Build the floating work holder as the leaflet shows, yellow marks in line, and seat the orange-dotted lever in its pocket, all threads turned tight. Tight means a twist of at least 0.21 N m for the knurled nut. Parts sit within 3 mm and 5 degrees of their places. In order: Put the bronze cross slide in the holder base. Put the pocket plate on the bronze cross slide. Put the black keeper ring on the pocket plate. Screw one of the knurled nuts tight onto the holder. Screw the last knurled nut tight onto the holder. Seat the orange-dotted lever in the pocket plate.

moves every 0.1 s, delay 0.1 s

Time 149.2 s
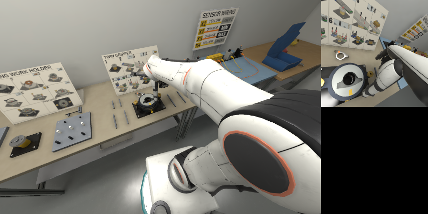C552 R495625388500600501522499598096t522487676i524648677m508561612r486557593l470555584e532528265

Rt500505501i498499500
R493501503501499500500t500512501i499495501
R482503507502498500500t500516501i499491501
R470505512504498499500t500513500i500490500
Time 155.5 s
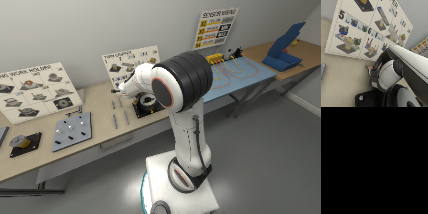C552 R456651408503597523512477597000t525550655i526577657m509561605r486557593l470555584e508534298

R501500499t500505499
Rt500505499
R501500500t500505500
R501500500
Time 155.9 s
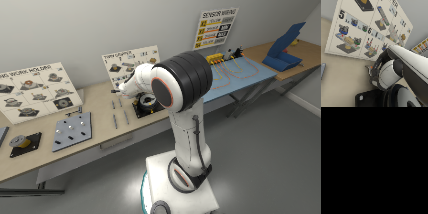C552 R456651408503597523512477597000t525556655i527574657m509561605r486557593l470555584e508534298

Rt500501499i500497498m500500499r500500499l500500499
R501501499t500501498m500500496r500501497l500501497
Rt500502498m500499495r500500496l501500496
Rm500500495r500500496l501501496
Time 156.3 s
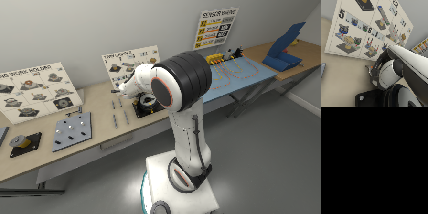C552 R456652408503597523512477597000t524556655i527574657m509562603r486557591l470556582e508534298

R501499500m500500496r500501496l500501497
Rm500501497l500501498
hold
Rt500502499i500498499
Rm500500499r499500499
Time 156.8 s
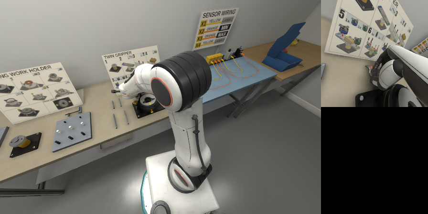C552 R456652408503597523512477597000t524556654i527574657m509562597r486558586l470557578e508534298

R501500500l500500499
Rt500501499i500499499
hold
R501500499l501500500
Rr500501500
hold
hold
R501500500
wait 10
Rt501500500i500501500
Rt500492502i499510502m500500503r500500502l501499502
Rt498479505i497523504r500500503l501498504
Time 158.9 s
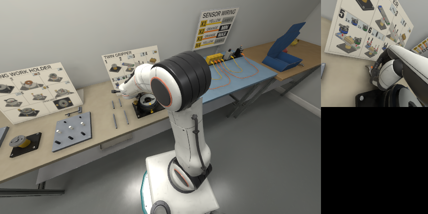C552 R456652408503597523512477597000t524556654i527574656m509562597r486558586l470557578e508534298

Rt498474504i497523504m500500503r500501505l501498504
Rt497481503i496524502m500500503r500500503l500499504
Rt499488500i497518501m499500506r500500503
Ri498508500l500500502
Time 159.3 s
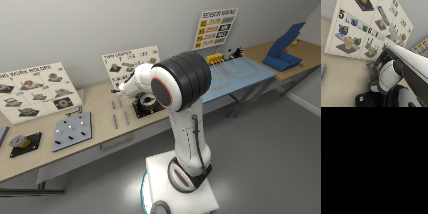C552 R456651408503597523512477597025t523534658i523599660m509562601r486559591l470555583e508534298

Rt499493500i500499500r500499502
Rt498493501
Rt498492501i500497500r500499501
Rt499492502i500498500
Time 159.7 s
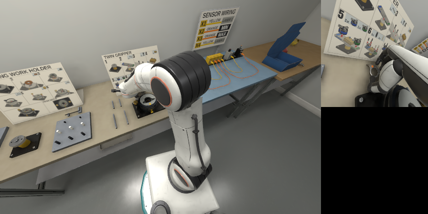C552 R456651409503598522513478597030t523532657i522605660m508562606r486558593l470555584e508534299

hold
hold
R501491499501502500500t499493501
R502483500501505500500t498492501
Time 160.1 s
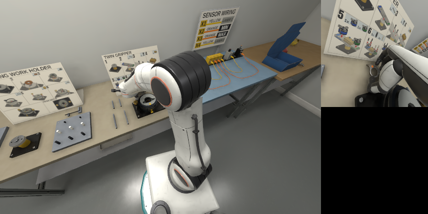C552 R456651409503598521513479597031t523530658i522604660m508562606r486557593l470555584e508534299

R501478503502509501500t499499500
R501481505501512501500t500504499
R501495503500508500500t501505499
R500510501
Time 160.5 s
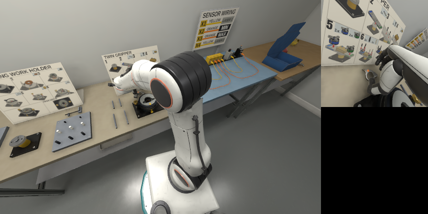C552 R456643410504597522527478594034t522527659i522604660m508562606r486557593l470555584e508534298

R501512500
Rt500501500
hold
hold
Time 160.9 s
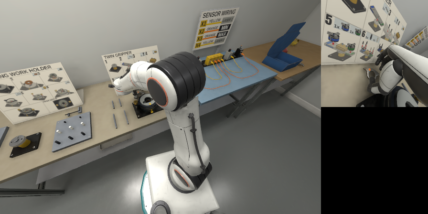C552 R457647410505597522527478594032t522529658i522604660m508562606r486557594l470555584e506535299

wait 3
R501500499
R501502498
R501504498
R501505498
R501505499
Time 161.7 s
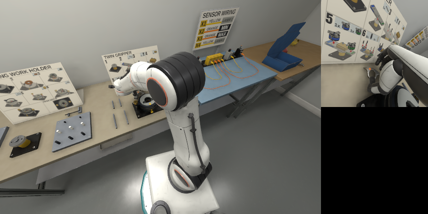C552 R456648410505597522527478594032t522530658i522604660m508562606r486557594l470555584e505535300

R501505499
R501505499
R501505499
R501505499
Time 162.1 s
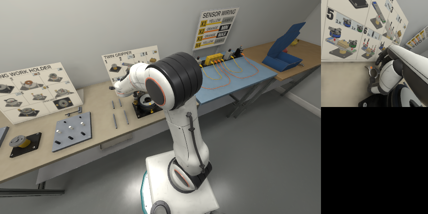C552 R456651410505597522527478594032t522530658i522604660m508562606r486557594l470555584e505535301

R501505499
R501505499
R501499500
R502498500t501499501
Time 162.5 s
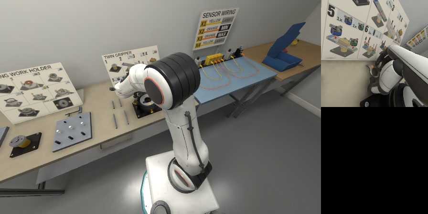C552 R456653410505597522527478594031t522531657i522604660m508562606r486557594l470555584e504536302

hold
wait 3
Rt501503496i501496496
Rt501505496i501495496
Ri501495497
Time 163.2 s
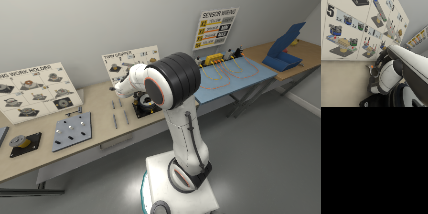C552 R456652410505597522527478594030t523531658i523603659m508562606r486557594l470555584e504536301

Ri501495500
Rt500501500i501495500
Rt500501500i500495500
Rt500504500i500498499m500500499
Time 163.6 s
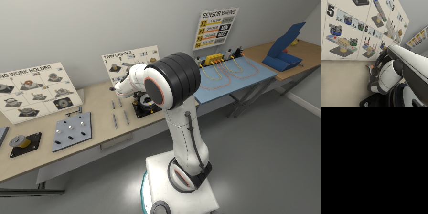C552 R456652410505597522527478594024t524534654i524597657m508562606r486557594l470555584e504536301

Rt501508498i501495498m501500496r500500497l500501497
R501500500t501512497i501491496m501499495r500500496l501501496
R501501500t501512496i502489495m500500495r500500496
Rm500500495r500500496l501501496
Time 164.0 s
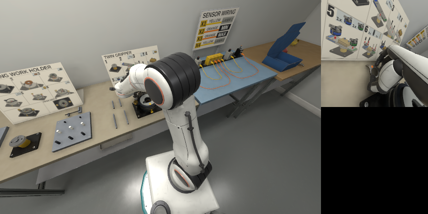C552 R456652410505597522527477594023t524535655i524597657m509562601r486557590l470556581e504536301

Rm500500496r500500496
Ri502489496m500500496r500501496l501501497
Rm500500496r500501496l500501497
hold
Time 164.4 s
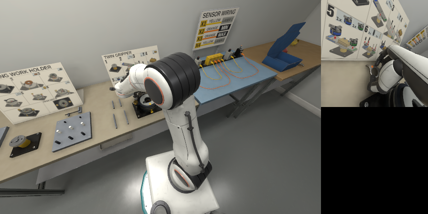C552 R456652410505597522527478594023t524535655i524597657m509562597r486558586l470557578e504536301

R501500499m500500496r499501496l500501497
Rm500501496r499501496l500501497
hold
Rm500502498r500502498l500501498
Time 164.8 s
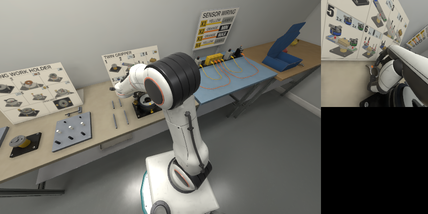C552 R456652410505597522527477594023t524535655i524597657m509563591r486559581l469558574e504536301

hold
hold
R501489499500501500500
R502479499500503500500
R502477499500508500500
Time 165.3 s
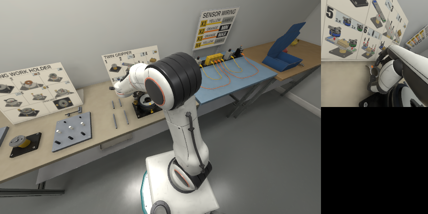C552 R457650409506597522528477593024t524535655i524597657m509564589r486560580l469559572e504536301

R503483498499514501500
R502487497498517501500
R502487496498518500500
R503487495498519500500
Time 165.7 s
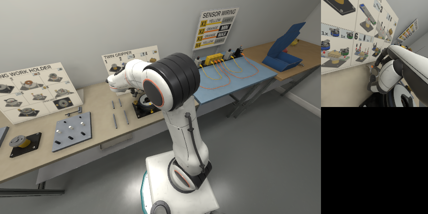C552 R458643408508598519547479586024t524535655i524597657m509564589r486560580l469559572e503536300

R503488496498519501500
R503488496498518501500
R503487496498518500500
R504487496498519500500
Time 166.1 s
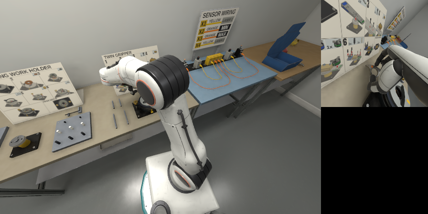C552 R459638407511598515567482572024t524535655i524597657m509564589r486560580l469559572e499538303

R504487497498519501500
R504487497499519501500
R504487496499518501500
R504488496499518501500
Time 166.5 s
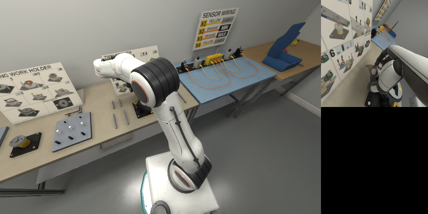C552 R460632404513599509586485548024t524535655i524597657m509564589r486560580l469559572e495542308

R505487496499519501500
R505488496499519501500
R506489496499519502500
R507492494499518502500
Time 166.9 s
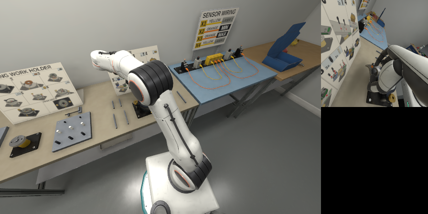C552 R461627402512599505597487522024t524535655i524597657m509564589r486560580l469559572e492546313

R508495492499518501500
R509497490499518501500
R509499490499519502500
R510499489500519502500
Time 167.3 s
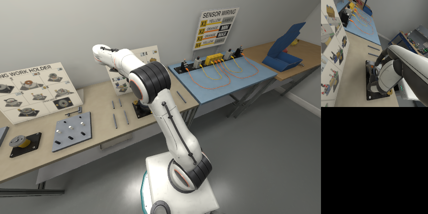C552 R464625399510599501599490495024t524535655i524597657m509564589r486560580l469559572e491549317

R510499489500518501500
R510499489499519501500
R509499489499519502500
R509499489500518502500
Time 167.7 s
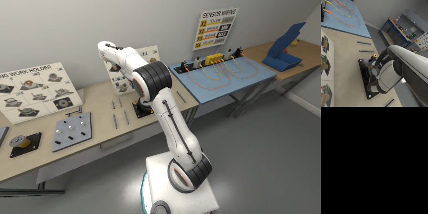C552 R467625394507600499594493468024t524535655i524597657m509564589r486560580l469559572e492550320

R510499488500518502500
R510499488500519501500
R510499489500519501500
R509499489501518502500
